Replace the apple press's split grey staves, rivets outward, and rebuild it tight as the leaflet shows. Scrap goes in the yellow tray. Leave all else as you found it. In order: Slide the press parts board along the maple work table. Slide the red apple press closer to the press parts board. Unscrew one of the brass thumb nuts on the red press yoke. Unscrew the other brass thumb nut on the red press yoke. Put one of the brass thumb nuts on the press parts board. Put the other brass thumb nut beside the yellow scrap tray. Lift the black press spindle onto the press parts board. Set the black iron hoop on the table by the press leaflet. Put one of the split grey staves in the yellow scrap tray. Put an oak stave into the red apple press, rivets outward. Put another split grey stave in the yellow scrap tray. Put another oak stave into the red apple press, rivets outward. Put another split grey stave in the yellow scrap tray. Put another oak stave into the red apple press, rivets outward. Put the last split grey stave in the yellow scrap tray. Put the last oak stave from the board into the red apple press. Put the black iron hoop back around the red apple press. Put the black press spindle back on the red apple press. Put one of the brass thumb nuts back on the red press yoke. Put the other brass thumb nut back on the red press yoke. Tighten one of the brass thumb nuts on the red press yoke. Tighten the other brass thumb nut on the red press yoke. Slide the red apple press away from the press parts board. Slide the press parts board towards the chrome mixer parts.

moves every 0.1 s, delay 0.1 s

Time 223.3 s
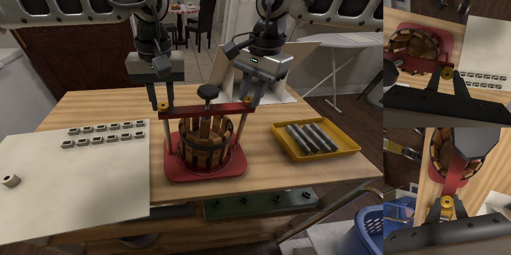C544 R533560340500600500441500581029e585506290 L477560333500600500400500492029e412504303 E505544

R501500500501554500500 L499500500500554501500
R501500500501554500500e499491497 L499500500500554501500
R500500500500554500500 L499500500500554500500
R500500500500554500500 L499500500500554500500
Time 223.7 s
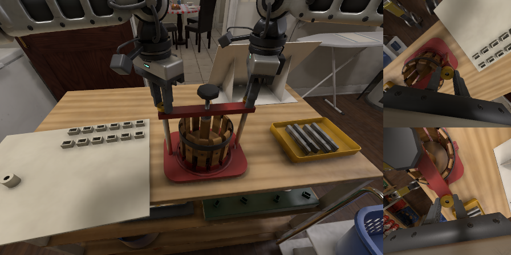C544 R533560340500600500529500596029e585503289 L478560333500600500434500575029e411508304 E505544

R500500500501554500500 L499500500500554501500e500503501
R500500500500554500500 L499500500500554500500
R501500500500554500500 L499500500500554500500
R501500500500554500500e496489497 L499500500501554501500
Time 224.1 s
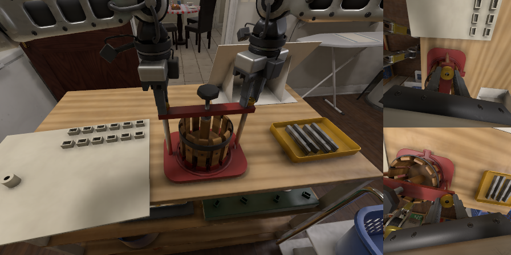C544 R533560340500600500590500544029e584500289 L478560333501600500510500600029e411510305 E505544

R501500500500554500500 L499500500501554501500
R501500500500555500500 L499500500500554500500
R501500500500555500500 L499500500500554500500e499503500
R501500500500554500500 L499500500500554500500
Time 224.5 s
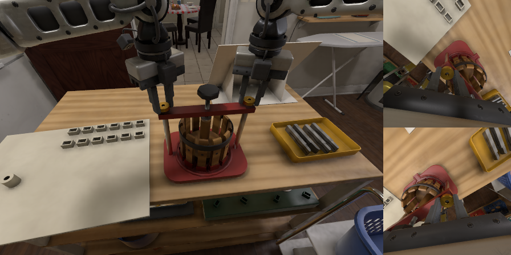C544 R533560340500600500593500463029e582496288 L478560333500600500580500561029e411513306 E505544

R501500500500554500500 L499500500500554500500
R501500500500554500500e493488497 L499500501501554500500
R501500500500554500500 L499500501500554500500
R501500500500554500500 L499500501500554500500
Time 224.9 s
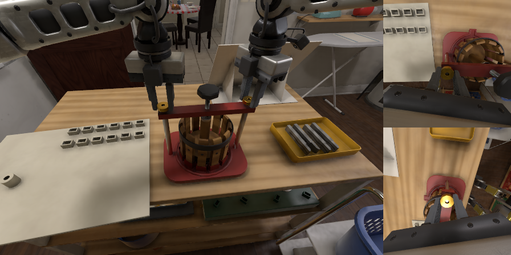C544 R533560340500600500537500407029e580492286 L477560333500600500599500483029e411515306 E505544

R501500500500550500500 L499500500501550500500
R501500500500531499500 L499500500501531500500e500500500
R501500500500511499500
hold
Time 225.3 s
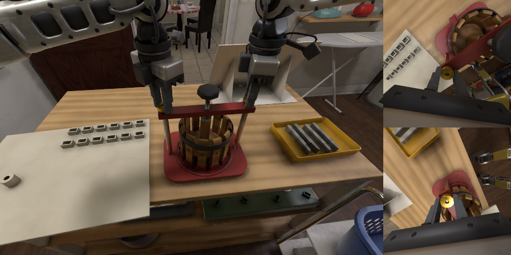C544 R533560340500600500480500402029e577488285 L477560333501600500573500431029e411517306 E505544

L499500500500500501500
hold
hold
R501500500500500500516 L499500500500499500516
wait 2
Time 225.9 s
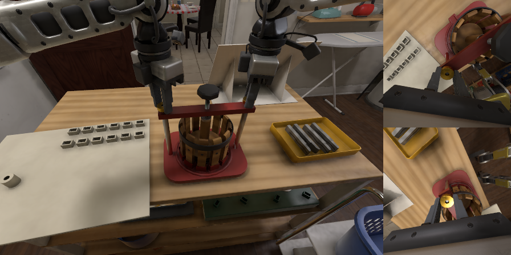C544 R533560340500600500479500402029e577488285 L477560333500600500573500431041e411516306 E505544

L501500500
hold
hold
R500500500500496500500 L500500500500496500500
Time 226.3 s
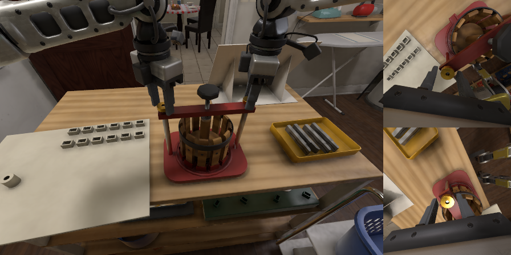C544 R533560340500600500479500402045e577488285 L477560333500600500573500431045e411516306 E505544

R500500500500477500500 L500500500500477500500
R500500500500457500500 L500500500500457500500
R500500500500448500500 L501500500500448500500
R500500500500446500500 L500500500500447500500e501493499
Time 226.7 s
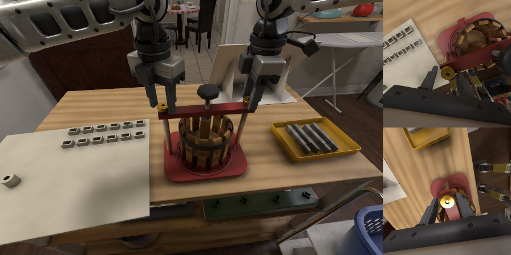C544 R533560340500600500513500401045e579490286 L477560333500600500592500460045e411516306 E505544

R500500500500446500500 L500500500500446500500
R500501500500446500500e504507502 L500500500500446500500
R500500500500446500500 L500500500500446500500
R499500500501446500500 L500500500500446500500
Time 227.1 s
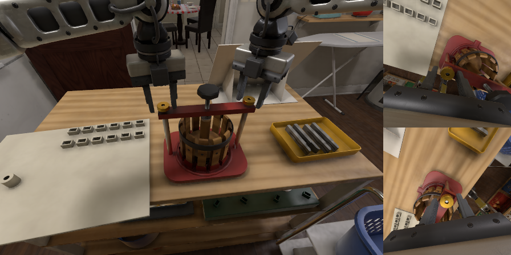C544 R534560340500600500581500442045e581494287 L477560333500600500592500539045e411513306 E505544

R500500500500446500500 L500500500500446499500
R500500500500446499500 L500500500500446499500e499493498
R500500500500446500500 L499500500500446500500
R500500500500446500500 L500500500500446500500
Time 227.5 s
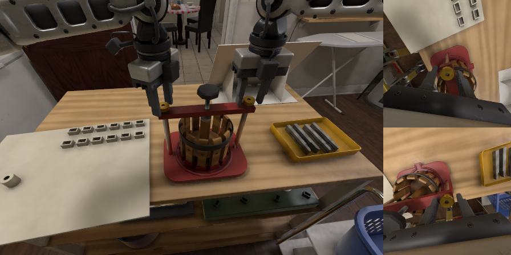C544 R533560340500600500598499520045e583499288 L477560333500600500534500594045e411511305 E505544

R501501500500446500500e502505501 L500500500500446500500
R500500500500446500500 L500500500500446500500
R499500500500446500500 L500500500500446500500
R500500500500446500500 L500500500500446500500e501491498
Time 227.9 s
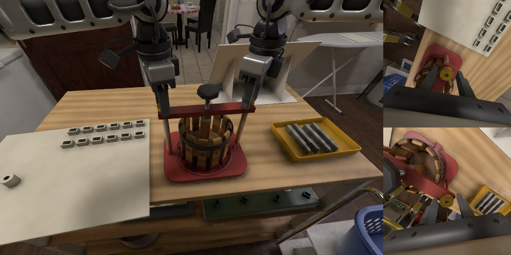C544 R534560340500600500560500580045e584501289 L477560333500600500463500593045e411509305 E505544

R501500500500447500500 L500500500500446500500
R500500500500447500500 L500499500500446500500
R500500500500446499500 L500500500500447500500
R500500500500446499500 L500500500500446500500
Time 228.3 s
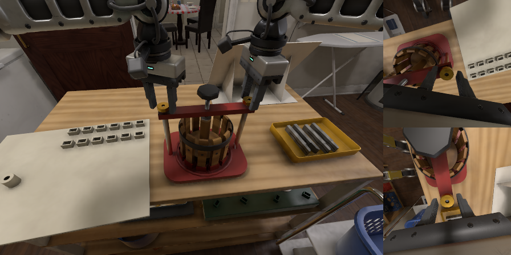C544 R533560340500600501473499596045e586505290 L477560333500600500404500527045e411506304 E505544

R500500500500446500500e500504501 L500500500500446500500e501491497
R499500500499446500500 L500500500500446500500
R500500500500446500500 L500500500500446500500
R500501500500446500500 L500500500500446500500
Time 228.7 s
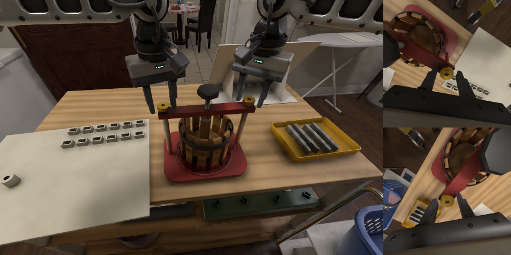C544 R533560340500600500411500546045e586507290 L477560333500600500415500448045e412503303 E505544

R500500500500446499500 L500500500500446500500
R500500500500450499500e499501501 L500500500500450500500
R500500500500469500500 L500500500500469500500
R500500500500489500500
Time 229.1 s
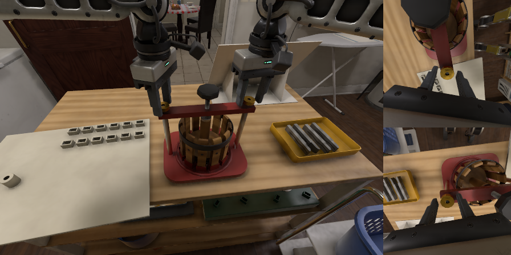C544 R533560340500600501403500477045e586510291 L477560333500600500470500405045e412500302 E505544

hold
R500500500500500500460 L500500500500500500460
R500500500500500500460 L500500500500500500460
R500500500500500500464 L500500500500500500460
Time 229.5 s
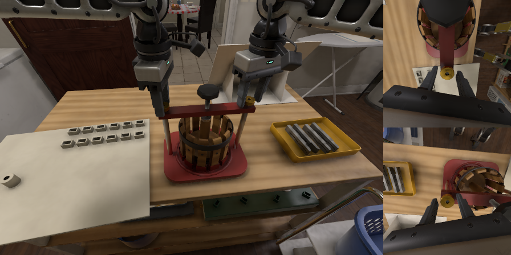C544 R533560340500600501409501459045e586510291 L477560333500600500487500401045e413499302 E505544

L500500500500500500490
R500500500500504500500 L500500500500504500490
R500500500500523500500 L500500500500523500490
R501500500500544500500 L500500500500543500500e499504501
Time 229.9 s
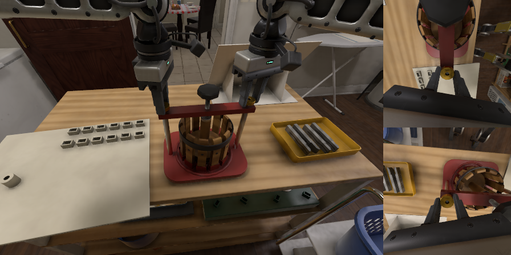C544 R533560340500600500408500461030e586510291 L477560333500600500485500401030e412499302 E505544

R501500500500552500500 L500500500500552500500
R501500500500554500500 L500500500500554500500
R501500500500554500500 L500500499500554500500
R501500500500554500500e499492498 L500500499500554500500
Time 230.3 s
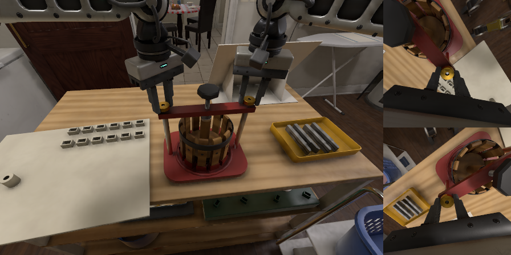C544 R533560340500600500405500532030e586508291 L477560333500600500423500436030e412502303 E505544

R501500500500554500500 L500500499500554500500
R501500500500554500500 L499500499500554500500
R501500500501554500500 L499500499500554500500e498505501
R501500500501555500500 L499500499500554501500
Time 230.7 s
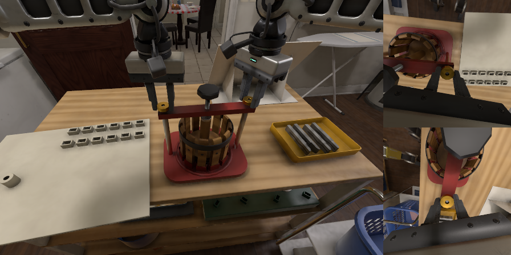C544 R533560340500600500459500591030e585506290 L478560333500600500401500512030e411506304 E505544

R501500500500555500500 L499500499500554501500
R501500500500554500500e498492498 L498500499500554500500
R501500500500554500500 L499500500500554500500
R501500500500554500500 L499500500500554500500
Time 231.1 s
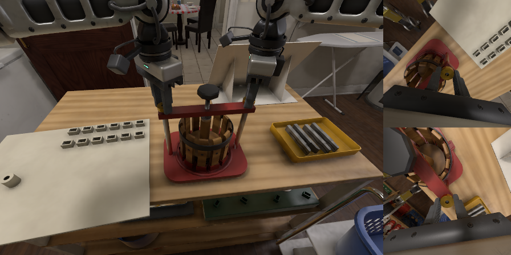C544 R533560340500600500539500592030e585503289 L478560333500600500442500581029e411509305 E505544

R501500500500554500500e497490497 L499500500500554500500
R501500500500554500500 L499500500500554501500
R501500500500554500500 L499500500500554501500e501502501
R501500500500554500500 L499500500500554500500
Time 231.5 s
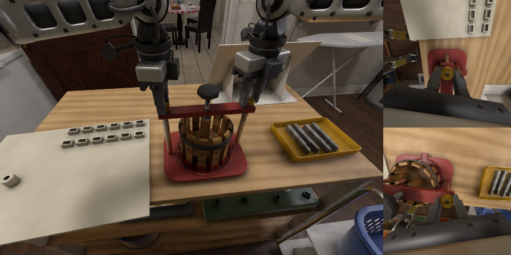C544 R533560340500600501590500544030e584499288 L478560333500600500510500600029e411512305 E505544

R501500500500554500500 L499500500500554501500
R501500500500554500500 L499500500501554501500
R501500500500554500500 L499500500500554500500
R501500500500555500500e494488496 L499500500500554500500
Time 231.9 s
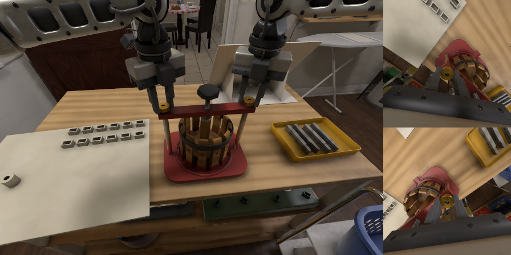C544 R533560340500600500589500455030e582496287 L478560333500600500585500552029e411514306 E505544

R500500500500555500500 L499500500500554501500e500501500
R500500499500554500500 L499500500500554501500
R500500499500554500500 L499500500500554500500
R500500500500550500500 L499500500501550500500
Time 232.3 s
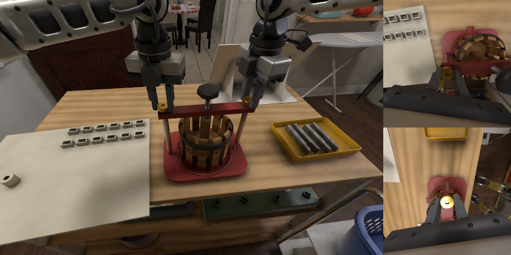C544 R533560340500600501527500404029e579491286 L477560333500600500596500473029e411515306 E505544

R500500500500531500500 L499500500501531500500
R500500500500511500500 L499500500500511501500
hold
hold
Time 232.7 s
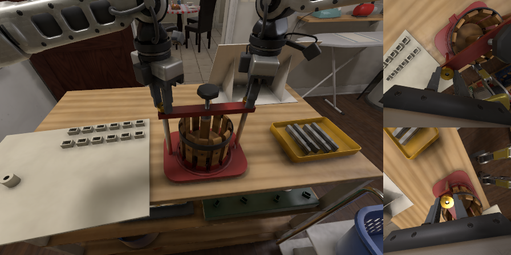C544 R533560340500600500479500402029e578488285 L477560333500600500573500431029e411517306 E505544

R500500500500500500516 L499500500500500500516
hold
hold
hold
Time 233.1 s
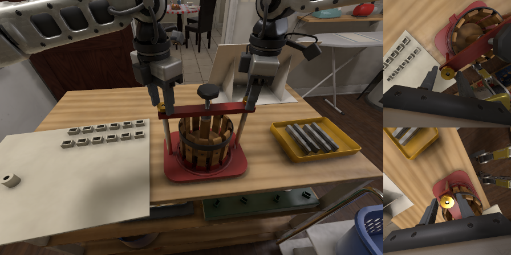C544 R534560340500600500479500402045e578488285 L477560333501600500572500431045e411517306 E505544

R500500500500496500500 L501500500500496501500
R499500500500477500500 L500500500500477501500
R499500500500457500500 L500500500500457500500e500494499
R500500500500448500500 L500500500500447499500
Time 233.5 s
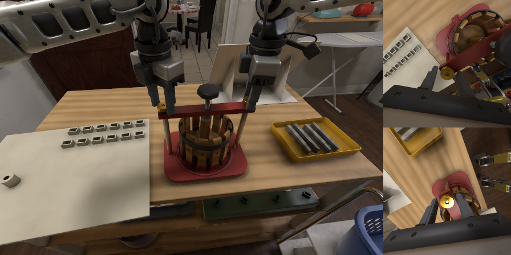C544 R533560340500600500494500400045e578489286 L477560333500600500582500443045e411516306 E505544

R501500500500446500500 L500500500500446500500
R500500500500446500500e505508503 L500500500500446500500
R500500500500446500500 L500500500500446500500
R500500500500446499500 L500500500500446500500
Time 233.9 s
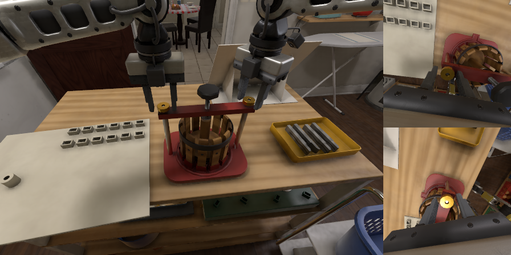C544 R533560340500600501568500426045e581494287 L477560333500600500598500520045e411514306 E505544

R500500500500446499500 L500500500500446500500
R500500500500446500500 L500499500500446500500e499493498
R500500500500446500500 L500500500501446500500
R500500500500446500500 L500500500501446500500
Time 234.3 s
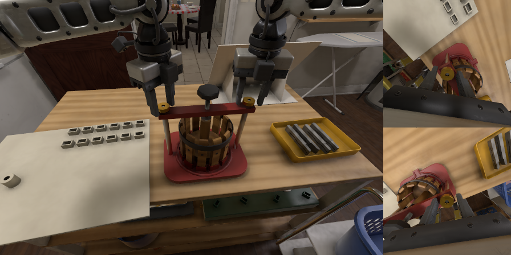C544 R533560340500600501600500499045e583498288 L477560333500600500552500585045e411512305 E505544

R500500500500446500500e501506502 L500500500500446499500
R500501500499446500500 L500500500500446499500e500493498
R500500500500446500500 L500500500500446500500
R500500500500446500500 L500500500500447500500
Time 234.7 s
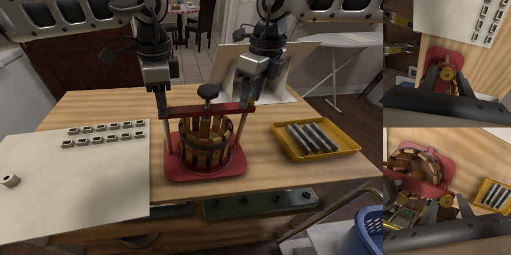C544 R533560340500600500568500573045e584501289 L477560333500600500473500596045e411510305 E505544

R500500500500446499500 L500500500500446500500
R500500500500447500500 L500500500500446500500
R500500500500447500500e501505501 L500500500500446500500e501491498
R500500500500446500500 L500500500500446500500
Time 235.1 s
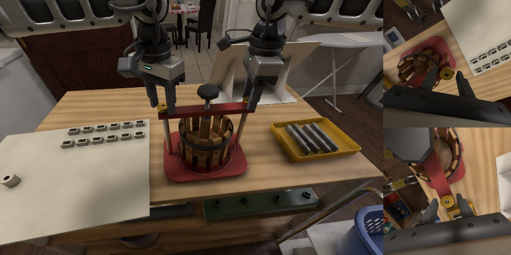C544 R533560340500600500493500600045e586505290 L477560333500600500411500546045e411508304 E505544

R499500500500446500500 L500499500500446500500
R500500500500446500500 L500500500500446500500
R500500500500446499500 L500500500500446500500
R500501500500446499500e500503501 L500500500500446500500e501490497
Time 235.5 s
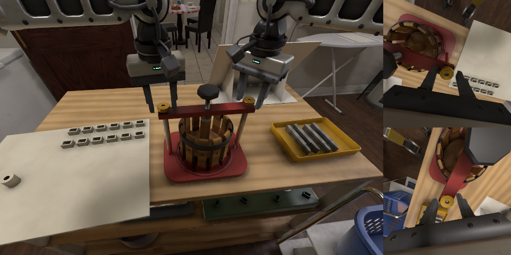C544 R533560340500600501423499563045e586508290 L477560333500600500406500466045e412504303 E505544

R500500500499446500500 L500500500500446500500
R500500500499446500500 L500500500500446500500
R500500500500450500500 L500500500500450500500
R500500500501469500500 L500500500500469500500
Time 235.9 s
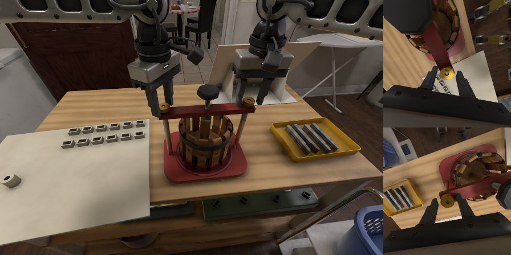C544 R533561340500600500401500486045e586510291 L477560333500600500461500408045e412501302 E505544

R500500500500489500500
hold
R500500500500500500460 L500500500500500500460
R500500500500500500460 L500499500500500500460
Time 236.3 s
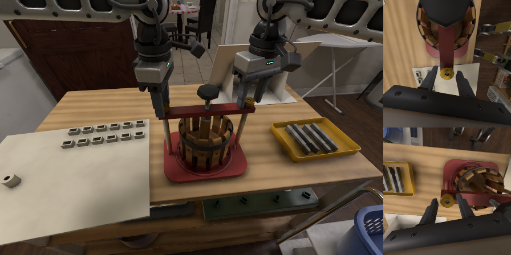C544 R533560340500600500409500459045e586511291 L477560333500600500487500401045e413500302 E505544

R500500500500500499469 L500499500500500500467
hold
R501500500500504500500 L500499500500504500500
R501500500500523500500 L500499500500523500500
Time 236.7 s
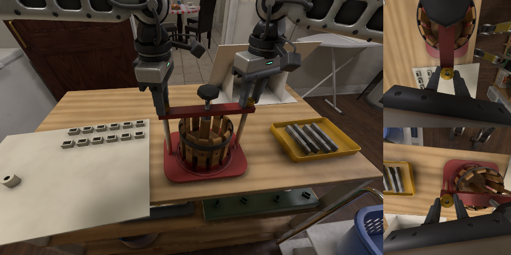C544 R533560340500600500409500459030e586511291 L477560333500600500488500401030e413500302 E505544

R501500500500544500500e499492498 L500499500500543500500
R501500500500553500500 L500500500500552500500
R501500500500554500500 L500500500500554500500e498505501
R501500500501555500500 L500500499500554500500
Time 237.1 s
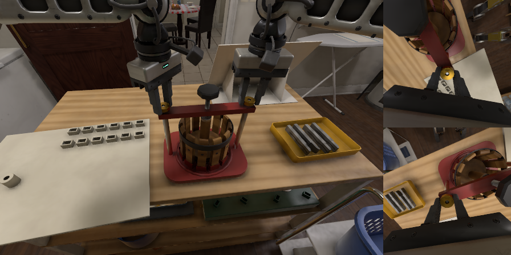C544 R533560340500600500401500512030e586509291 L477560333500600500438500421030e412502303 E505544

R501500500501555500500 L500500499500554500500
R501500500500554500500 L500500499500554500500
R501500500500554500500 L499499499500554500500
R501500500500555500500e499492498 L499499499500554500500
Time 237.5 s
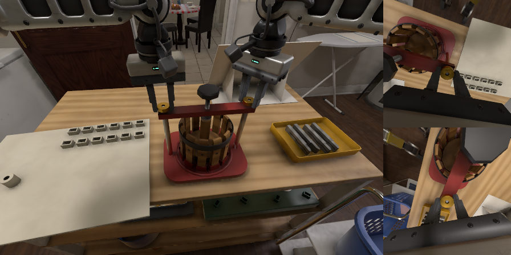C544 R533560340500600500441500581030e586507290 L478560333500600500400500492030e412505304 E505544

R501500500500555500500 L499499499500554500500
R501500500500555500500 L499499499500554500500
R501500500500554500500 L499500500500554500500
R500500500500554500500e497491497 L499500500500554500500e499503501
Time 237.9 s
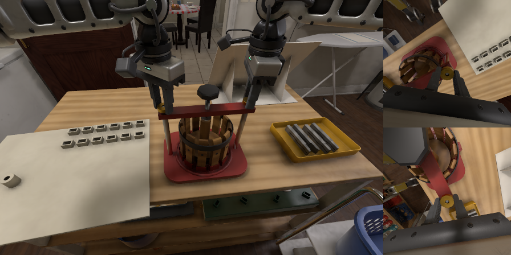C544 R533561340500600500520500598030e585504290 L478561333500600500426500567029e411509305 E505544

R500500500500554500500 L499500500500554500500
R501500500500554500500 L499500500500554500500
R501500500500554500500 L499500500500554500500
R501500500500554499500 L499500500500554500500
